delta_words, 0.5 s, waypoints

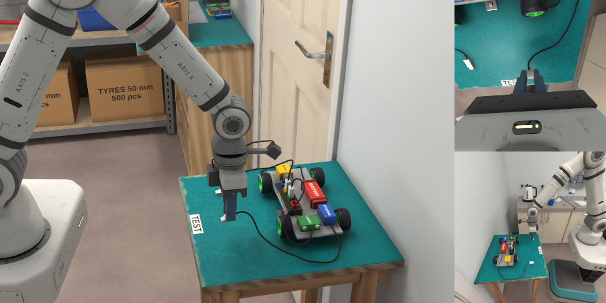R 0 711 967, -1 100 1, 18 1 -98, 15. Camera 784, 0 50 86, 100 1 0

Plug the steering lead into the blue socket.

R right 46 up 28 away 83 tipaway 8 ccw 2 tipright 34 close 15
